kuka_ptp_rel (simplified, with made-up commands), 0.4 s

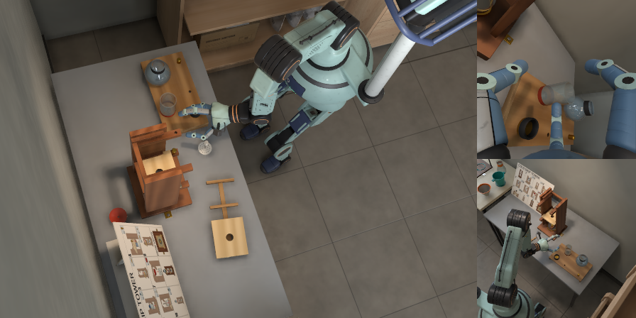R joints -16 48 132 44 -76 63, 488 -19 153, 82 -46 -35, -26 -84 48, 87, tips 0 -52 147, 45 26 147, -45 26 146. Torso joints 280. Base. Camera 938 578 1945, -28 -21 -94, -85 51 14

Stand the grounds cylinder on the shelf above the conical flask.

PTP_REL {A1 -2.90, A2 9.33, A3 -2.47, A4 14.39, A5 -12.38, A6 7.53}
GRIP(88.0)
